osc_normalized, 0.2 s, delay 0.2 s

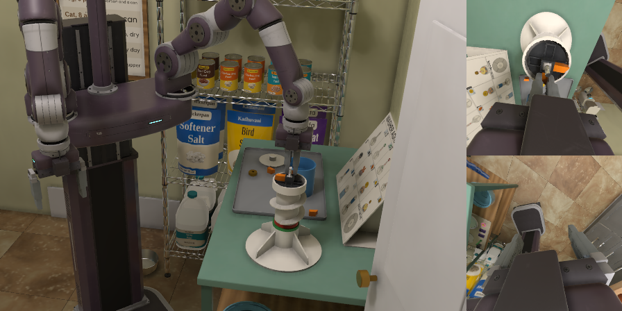R 320 -261 273, 0 0 -100, 0 -100 0, 94. L 451 333 247, 0 0 -100, -71 -70 0, 11. Base. Camera 1469 -553 968, -74 50 -46, 55 84 3

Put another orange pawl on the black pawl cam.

[0.000, 0.000, 0.000, 0.000, 0.000, 0.000, -1.00, 0.000, 0.000, 0.000, 0.000, 0.000, 0.000, 0.53, 0.000, 0.000, 0.000]
